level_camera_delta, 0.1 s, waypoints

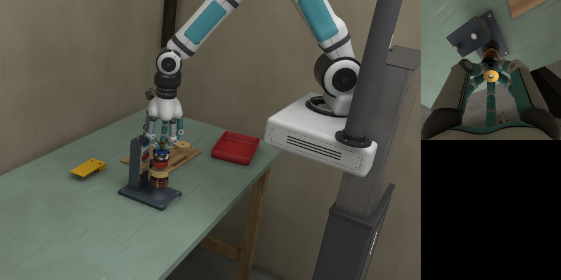R -72 601 1278, 0 100 0, 94 0 -33, 25, tips 0 -20 146, 20 -7 147, 12 17 146, -12 17 146, -19 -6 146. Camera 789, 5 41 91, 99 -12 0

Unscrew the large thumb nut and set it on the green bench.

R500500500500480500486t500513493i480505489m489483489r510485490l518507489
